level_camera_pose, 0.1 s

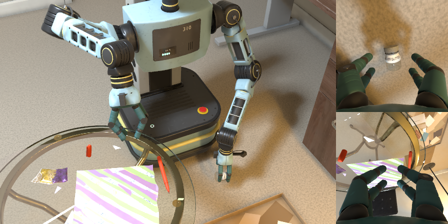R -106 849 808, 13 88 -45, 99 -12 5, 22, tips 19 -19 131, 19 19 131, -19 19 131, -19 -19 131. L 239 1491 1186, 0 100 0, 0 0 -100, 80, tips 19 48 131, 19 -48 131, -19 -47 132, -19 48 132. Camera 1550, 0 69 72, 100 0 0
R474712452513588455599488505022t500500500i500500500m500500500r500500500 L560873546500600500500500400080t500500500i500500500m500500500r500500500

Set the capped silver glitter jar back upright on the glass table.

L560873546500600500511500401080i500500501
